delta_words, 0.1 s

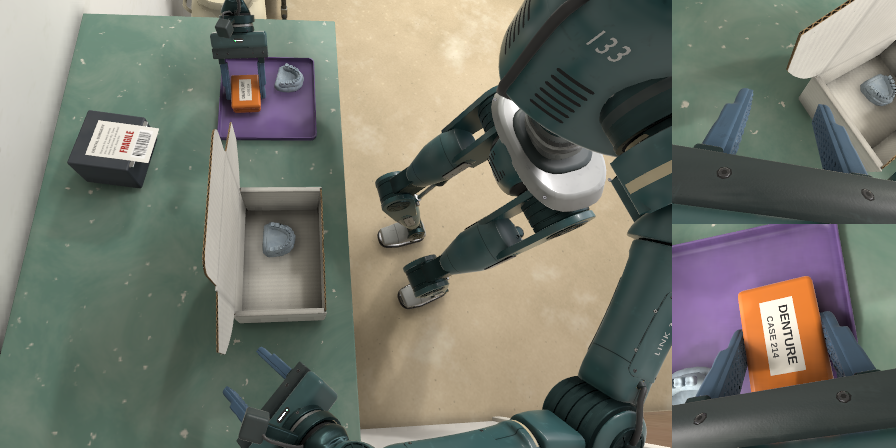R -140 724 586, 8 77 -64, -99 0 -11, 61. L -70 585 5, -59 65 48, 63 -1 78, 54. Base. Camera 744, 8 93 36, 100 -8 0

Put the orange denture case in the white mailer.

R up 3 tipaway 0 close 12 B500500500
